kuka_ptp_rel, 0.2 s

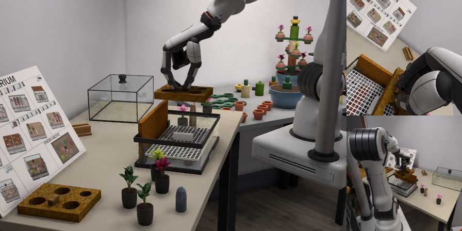R joints -67 -18 124 -43 53 36, 292 399 212, 0 0 -100, 84 54 0, 8, tips 22 51 176, 34 81 177, 10 80 178, -14 61 80, -32 59 73. Torso joints 394. Base. Camera -673 1294 526, 71 -64 -30, -67 -75 0

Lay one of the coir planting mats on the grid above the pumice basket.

PTP_REL {A1 1.10, A2 -1.22, A3 4.47, A4 0.08, A5 -3.96, A6 2.16}
GRIP(0.5)
